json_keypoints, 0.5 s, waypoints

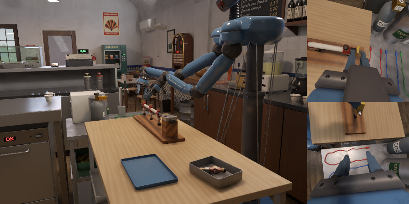R 693 -268 161, 5 57 -82, 85 41 34, 50. L 631 -84 158, 66 31 -69, 43 -90 0, 19. Base. Camera 389 1727 483, 10 -98 -19, -99 -10 -2
{"right": {"points": [686.8, -336.2, 259.2, 663.3, -281.8, 149.1, 722.8, -253.3, 172.8]}, "left": {"points": [552.0, -121.1, 240.4, 639.2, -101.2, 158.1, 622.3, -66.0, 158.0]}, "base": [0.0, 0.0, 0.000]}

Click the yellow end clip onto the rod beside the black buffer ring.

{"right": {"points": [685.9, -335.8, 260.0, 662.8, -281.8, 149.6, 722.4, -253.3, 173.4]}, "left": {"points": [551.2, -120.0, 323.6, 638.2, -100.8, 241.0, 622.2, -66.2, 240.9]}, "base": [0.3, 0.0, 0.000]}
